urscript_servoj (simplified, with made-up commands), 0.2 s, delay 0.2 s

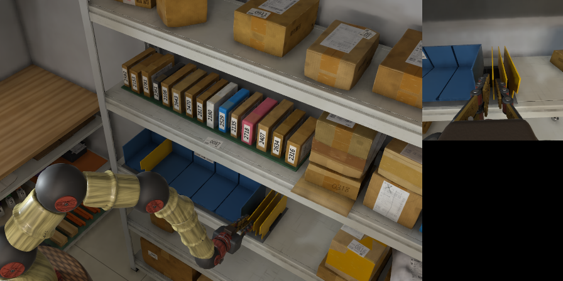R joints 31 45 62 55 -37 -55 11, 746 -267 86, 94 1 -35, 1 -100 0, 13. Torso joints 397. Base. Camera -233 -797 1483, 61 43 -67, 58 -81 0
servoj([0.5365, 0.7802, 1.0829, 0.9662, -0.6416, -0.9592, 0.1927])
rq_move(229)
set_torso([0.397])
set_base([0.000, 0.000, 0.0000])

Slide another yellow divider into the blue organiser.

servoj([0.5363, 0.7812, 1.0816, 0.9656, -0.6424, -0.9578, 0.1940])
rq_move(254)
set_base([0.000, 0.000, 0.0003])
